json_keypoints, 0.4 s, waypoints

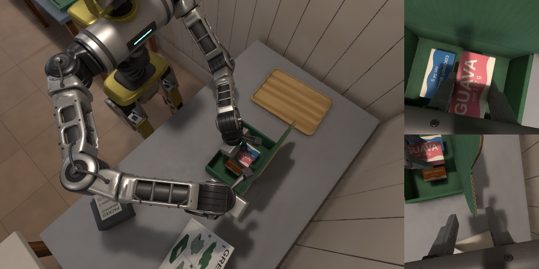R 604 -180 243, 22 31 -93, 97 -1 22, 42. L 540 -21 116, 41 1 -91, 0 -100 -1, 46. Base. Camera 578 -301 926, -24 30 -92, 79 62 0
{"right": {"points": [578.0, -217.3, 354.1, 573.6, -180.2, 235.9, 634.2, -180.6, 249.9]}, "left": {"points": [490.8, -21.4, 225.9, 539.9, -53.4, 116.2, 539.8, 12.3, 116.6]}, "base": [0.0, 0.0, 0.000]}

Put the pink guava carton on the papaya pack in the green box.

{"right": {"points": [577.8, -217.1, 354.4, 573.3, -180.0, 236.2, 634.0, -180.4, 250.2]}, "left": {"points": [489.9, -40.8, 227.0, 539.1, -71.0, 117.7, 539.4, -11.2, 117.7]}, "base": [-0.2, 0.0, 0.000]}
